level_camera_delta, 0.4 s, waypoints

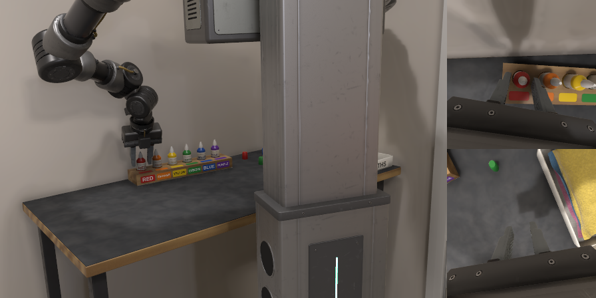R 207 297 1422, -7 98 19, 93 0 36, 30. L -266 359 1406, -15 91 38, 93 0 36, 38. Base. Camera 425, -1 23 97, 100 4 0

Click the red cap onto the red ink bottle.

R500500500 L507440464498510500500 B500500500
